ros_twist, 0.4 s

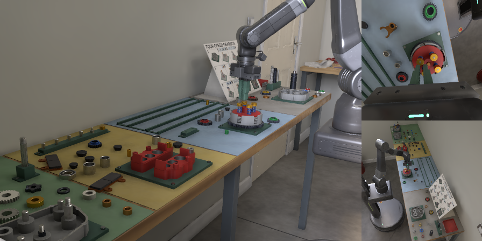R 430 181 965, 0 0 -100, -96 28 0, 8. Base. Camera -148 1552 1283, 51 -82 -27, -84 -53 3

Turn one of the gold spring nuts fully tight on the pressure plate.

twist: {linear: {x: 0.002, y: 0.049, z: -0.003}, angular: {x: 0.00, y: 0.00, z: 1.90}}
gripper: {position: 0.009}
cmd_vel: {linear: {x: 0.000, y: 0.000}, angular: {z: 0.000}}
